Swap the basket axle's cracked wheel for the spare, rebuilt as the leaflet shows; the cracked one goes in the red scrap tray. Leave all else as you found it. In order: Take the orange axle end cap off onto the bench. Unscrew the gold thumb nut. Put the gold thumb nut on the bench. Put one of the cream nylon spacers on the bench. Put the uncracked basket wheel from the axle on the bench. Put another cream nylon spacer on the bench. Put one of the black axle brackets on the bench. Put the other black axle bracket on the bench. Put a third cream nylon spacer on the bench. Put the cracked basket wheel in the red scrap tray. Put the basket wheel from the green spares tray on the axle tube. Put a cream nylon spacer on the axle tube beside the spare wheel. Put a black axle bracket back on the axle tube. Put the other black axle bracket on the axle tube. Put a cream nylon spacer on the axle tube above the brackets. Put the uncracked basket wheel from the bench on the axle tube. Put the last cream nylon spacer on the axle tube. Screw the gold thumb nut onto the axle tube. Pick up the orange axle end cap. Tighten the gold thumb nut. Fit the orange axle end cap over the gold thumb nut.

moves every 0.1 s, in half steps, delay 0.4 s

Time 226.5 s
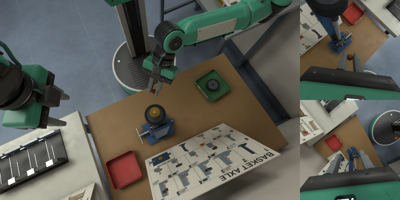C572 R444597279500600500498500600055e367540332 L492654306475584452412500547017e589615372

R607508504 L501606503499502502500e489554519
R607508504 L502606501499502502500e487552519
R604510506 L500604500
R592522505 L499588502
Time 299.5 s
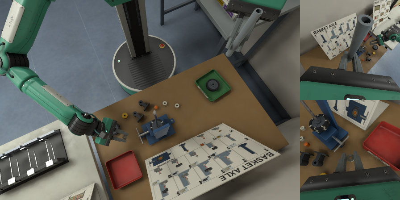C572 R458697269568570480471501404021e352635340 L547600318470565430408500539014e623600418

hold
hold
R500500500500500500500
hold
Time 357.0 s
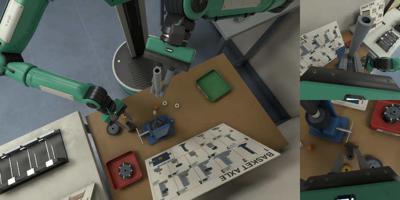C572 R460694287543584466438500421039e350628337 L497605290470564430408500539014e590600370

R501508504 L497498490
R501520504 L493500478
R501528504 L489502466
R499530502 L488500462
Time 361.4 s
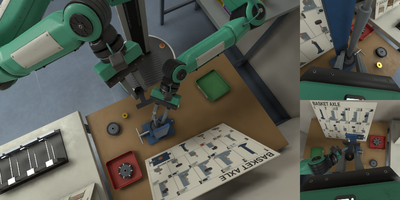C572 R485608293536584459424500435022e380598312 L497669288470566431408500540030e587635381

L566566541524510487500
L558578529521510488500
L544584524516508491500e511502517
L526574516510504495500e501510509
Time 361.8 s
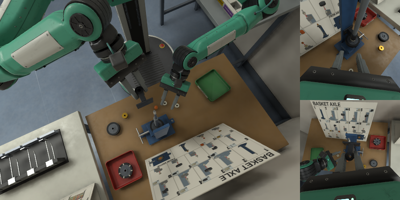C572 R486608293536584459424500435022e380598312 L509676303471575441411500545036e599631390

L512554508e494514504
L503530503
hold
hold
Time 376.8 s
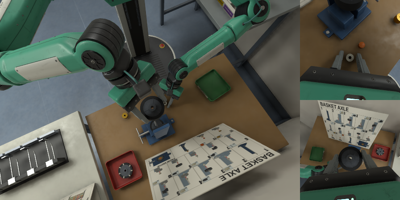C572 R496610281542584465436500423065e386594310 L504705312473584453413500550023e592639389

R499508502
R501504503
hold
hold
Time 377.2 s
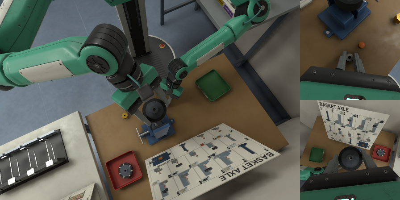C572 R497612281542584465436500423065e385595310 L504705311473584453413500550020e592639389

hold
R499520504
R499540504
R499552502
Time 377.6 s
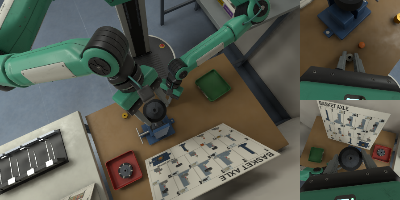C572 R497613281542584465436500423065e385596310 L504705311473584453413500550020e592639389

R499550502
R499554502
R501540503 L500496500
R501508504 L501474503
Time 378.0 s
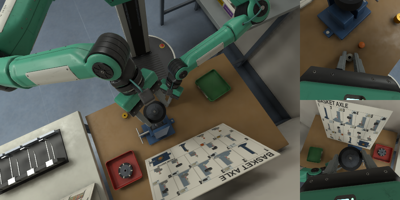C572 R497619281542584465436500423065e385598311 L504705311473584453413500550020e592639389

R501498504498500499514 L499446504e510472489
L499418502e516458485
R499498502500500500500 L499398502e517450483
R499498502 L501390503e517446483
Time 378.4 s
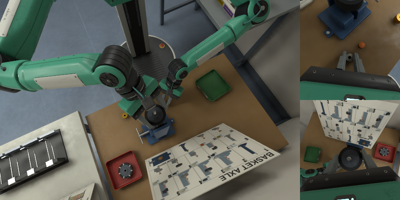C572 R497627281542584465436500423065e384602311 L504703311473584453413500550020e593638389

L500388500500498500500e513446481
L500388500e507444479
R498498506 L498388499500498500500e507446481
R482498519501494504500 L497390501500496500500e505446481
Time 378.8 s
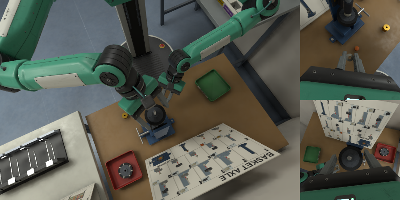C572 R497627281542584465436500423079e383603311 L504684311473584452413500549020e597628386

R462496535500486506500 L497390501e503442480
R441492553501480509500 L497388501500498500500
R425494567502474513500 L497388501
R423502568501470515500e430486528 L499390502502498501500
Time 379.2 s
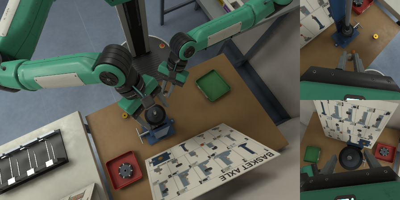C572 R495627282541584466437499422079e382602312 L504660311474584452412500547020e599616382

R428514559501468515466 L500388500500496500500
R446536538502468518500 L499390496
R461554520502466518500 L496394488500498500500
R472566507502466518500 L490406462500498500500
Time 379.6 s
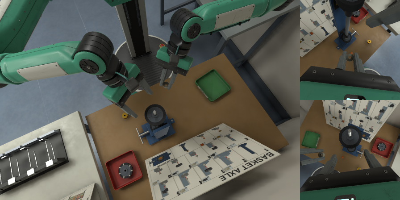C572 R481626294540588473453495412079e369600317 L504636311475584451411500546020e599604378

R473570503502466518500 L483426436500496500500
R474570501502466518500 L475460417
R474568501503466516500 L470488406
R476568502502466518500 L475504417498498499500e449496465
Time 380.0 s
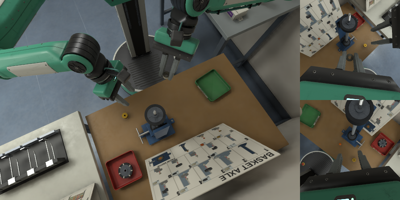C572 R471637299534592483476491403045e361602321 L503614307476584451410500544020e595592374

R478568503500466517500 L484506439e462494476
R478568503500468517500e504514499 L494504470e479500488
R476568502500468517500 L499500491
R476566502500466517500
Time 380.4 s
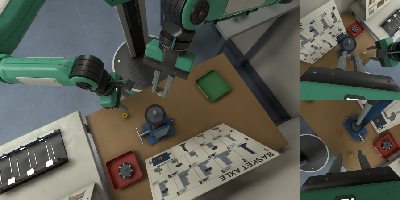C572 R466652299526596492503491400045e360606322 L497610288477584451410500543020e583588365

R475568504503466516500
R475568499501466515500
R475570499500468517500
R478578503500470517500
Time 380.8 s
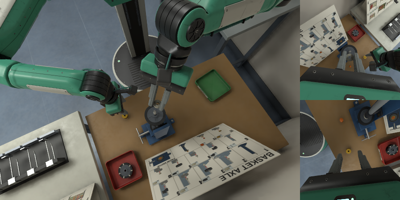C572 R461667299515599497528492404045e361609322 L496610283477584451409500542020e581587363

R480586503502474513500
R487576502499484508500
R496560501499492504500
R499532502 L501498504
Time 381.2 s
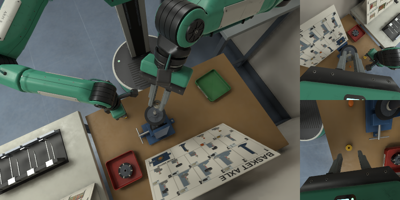C572 R455683298504600500551498414045e364614322 L496611283477584451409500542020e581587363

hold
hold
hold
R502498501
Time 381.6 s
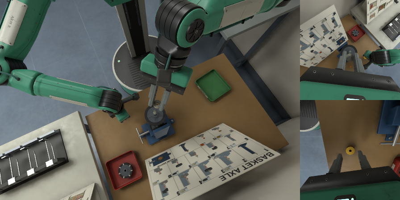C572 R453697298500600500558500418045e366619322 L496611283477584451409500542020e581587363

hold
R501508503 L501500498
R501522503 L495500490
R501534503 L491502484
R501540503 L490502481
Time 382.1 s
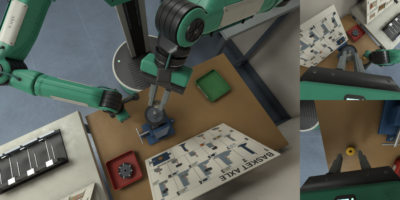C572 R453697298500600500558500418045e366619322 L496611284477584451409500542020e581587363

R501532503e514510497 L492504487
L498506495
R504498501500500500474 L501508503
R501496503 L502508505499500502500
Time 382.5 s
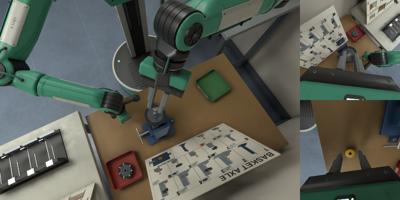C572 R453702298500600500558500418045e367622323 L495611281477584451409500542020e578588361

L501510503
L501510503
L501506503
hold
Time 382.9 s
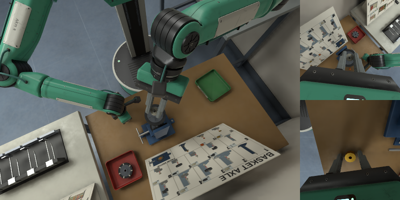C572 R454705298500600500558500418030e368622322 L494613279477584451409500542020e578589361

hold
R501472503 L501512503
R502442501 L501526503
R504410501500498500500 L501530503
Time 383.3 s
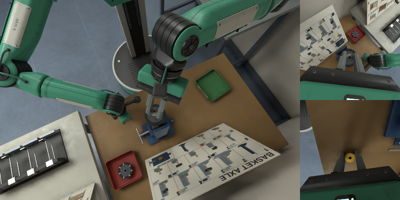C572 R454705298500600500558500418028e368622322 L494615279477584451409500542020e578590361

R504394501500494500500 L501526503
R504384501500488500500 L501520503
R506384500500482500500 L501522503
R507386498502480501500 L501524503
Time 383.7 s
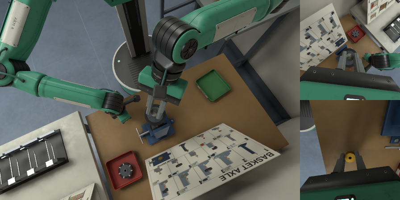C572 R454698298500600500558500418028e366617322 L494619279477584451409500542020e578592361

R508386496502480501500 L501524503504500499516
R507386498502480501500e504448489
R506384500499480502500
R506382502499480502500
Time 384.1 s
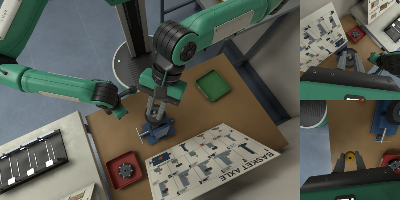C572 R454673298501600499566499425028e364608320 L494620279476583449409500542020e579593362

R508382503500480500500
R508384501500480500500
R509386499502480501500 L504498506
R513388498502480501500e526448488 L514496526
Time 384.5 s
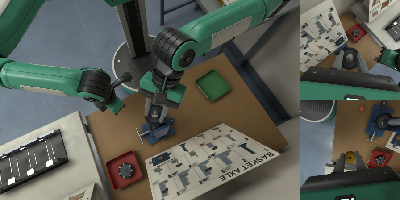C572 R456650297500600500576500435028e365597318 L494624279477584451409499542036e578594362

R524392494500478500500e529428489 L526494552
R550412484500478500500e555420484 L539494580498502499500
R580438473500480500500e578432477 L546500597
R598472465500486500500e595462472 L541524593500504500500
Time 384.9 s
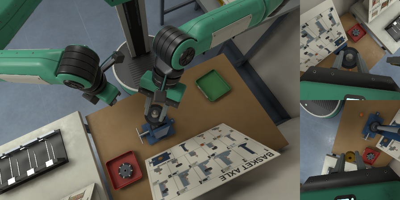C572 R457628297500600500584500446028e367590317 L494623279477584451409499542036e579594362

R599496461498488499500 L527554578502504501497
R584510467498492499500 L503586550
R564510474498494499500 L486602522503504499500
R533506486 L476610508501504498500
